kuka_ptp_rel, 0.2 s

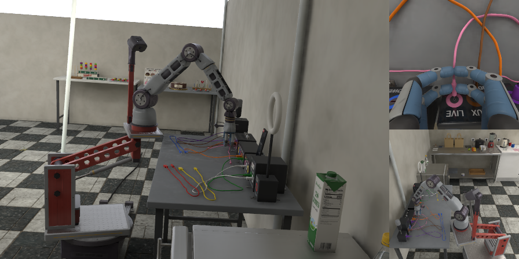R joints 37 39 104 2 37 -114, 738 -334 844, 2 1 -100, 26 97 2, 0, tips 18 -6 132, 18 6 131, -18 10 131, -18 -11 131. Torso joints 389. Base. Camera -95 -2401 1420, 28 94 -21, 96 -27 7

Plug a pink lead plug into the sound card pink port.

PTP_REL {A1 -0.18, A2 0.46, A3 -0.91, A4 -0.03, A5 0.45, A6 0.21}
SET_thumb({thumb_x 0.0, thumb_y 1.0, thumb_z -1.0})
SET_index({index_x 0.0, index_y -1.0, index_z -1.5})
SET_middle({middle_x 0.0, middle_y -0.5, middle_z -1.0})
SET_ring({ring_x 0.0, ring_y 1.5, ring_z -1.5})
